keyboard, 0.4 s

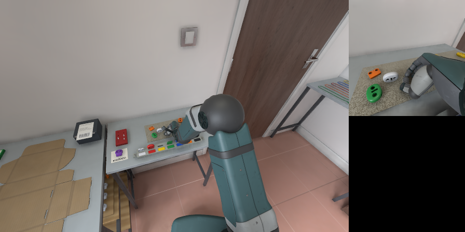R -51 681 574, -60 77 23, 35 0 94, 0, tips 18 35 106, 19 53 107, 7 43 73. Base. Head 7 44. Camera 683, 0 69 72, 100 0 0

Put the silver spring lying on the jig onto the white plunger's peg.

> r7 s1 thumb 0 7 1
